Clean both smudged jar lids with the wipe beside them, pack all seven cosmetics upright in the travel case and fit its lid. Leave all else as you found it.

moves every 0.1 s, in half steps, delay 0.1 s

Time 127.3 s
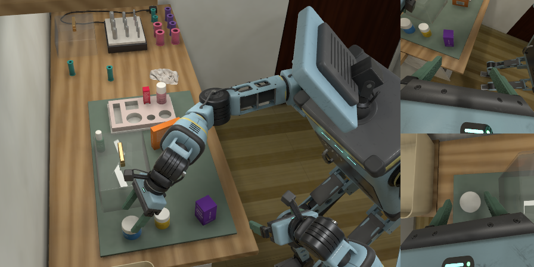C544 R462774437448582478459499591074e521736520 L556740420469565569592502539110e630753365

R501544502
R500530500
R500514500
R500504500
hold
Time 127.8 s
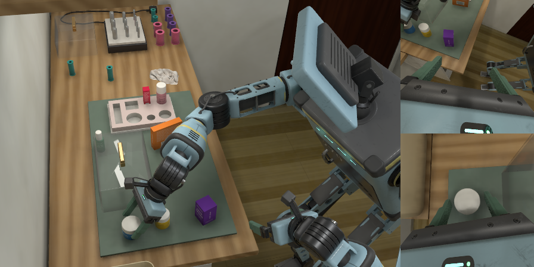C544 R462780437448582478459499591074e522739521 L556740420469565569592502539110e630752365

hold
R500498500500500500478
hold
hold
hold
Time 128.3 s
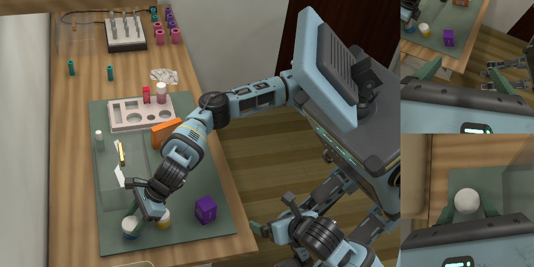C544 R462780437448582478459499591054e522739521 L556740420469565569592502539110e630752365

hold
R500500500500500500496
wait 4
R500502500
hold
hold
R500478500
R500450500
R501416502
R502400508
R498394521
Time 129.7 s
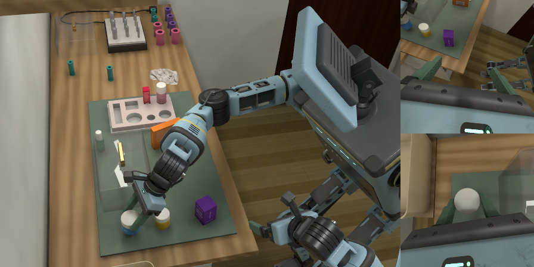C544 R462768438448582478459499591054e521732521 L556740420469565569592502539110e630752365

R494400536
R493410556500502500500
R493422571500504500500
R489440586500506500500
R489456597500506500500
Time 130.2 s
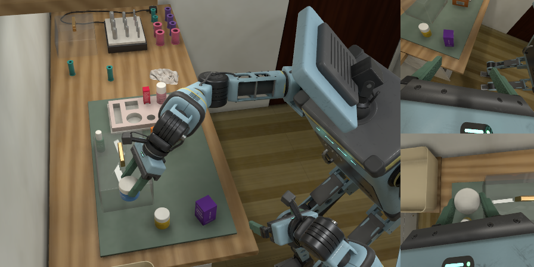C544 R460743454447582479461499592054e518722533 L556740420469565569592502539110e630753365

R488474604
R487486607500504500500
R488496609500506500500
R488502609502506499500
R488506609502506499500
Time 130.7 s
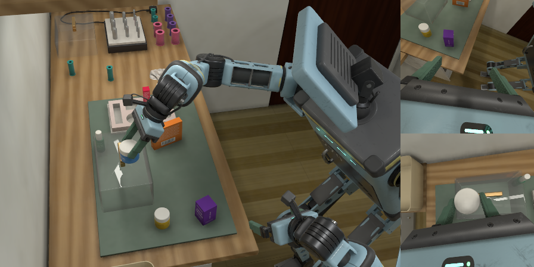C544 R458739480446582481465499594054e517724558 L556740420469565569592502539110e630753365

R488508609500506500500
R488508609500506500500
R488508609499506498500
R487506607499506498500e529506583
R487508607500504500500e531502578
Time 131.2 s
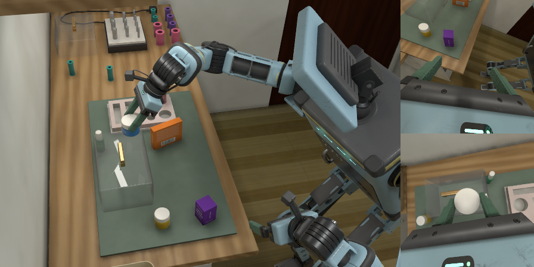C544 R455741509446582484470499596054e523727581 L556740420469565569592502539110e631752365

R487508607502506499500
R488510609502506499500
R487512602500504500500
R489522597500504500500
R491536586500506500500
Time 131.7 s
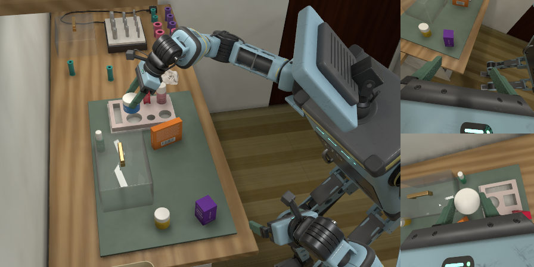C544 R453744537445583486474499597054e533729599 L556740420469565569592502539110e631752365

R492548574
R494560555500502500500
R496566539500502500500
R497568523
R499568512
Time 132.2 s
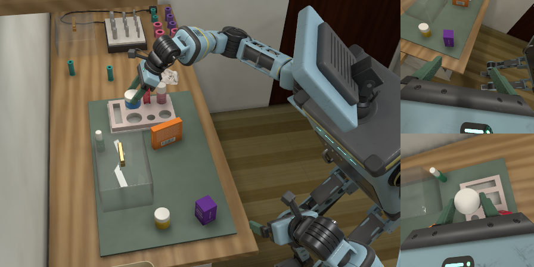C544 R451759553445583488477499597054e541732608 L556740420469565569592502539110e631752365

R500562504
R501552502
R500528500
hold
hold
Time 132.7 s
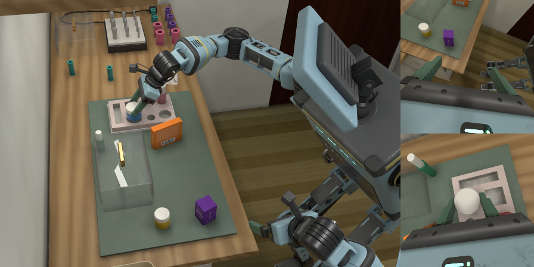C544 R451772554445583488477499597054e542733609 L556740420469565569592502539110e631752365

hold
R500500500
R500502500
R500506500
R500508500
R500510500
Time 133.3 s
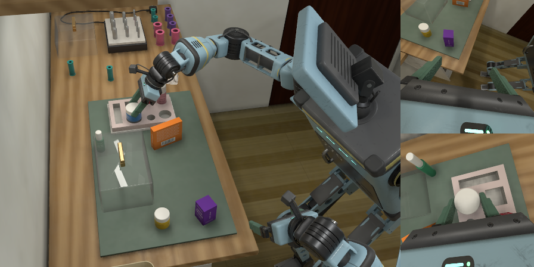C544 R451773554445583488477499597054e542734609 L556740420469565569592502539110e631752365

R500512500
R503516501
R503520501
R500522500
R499518498
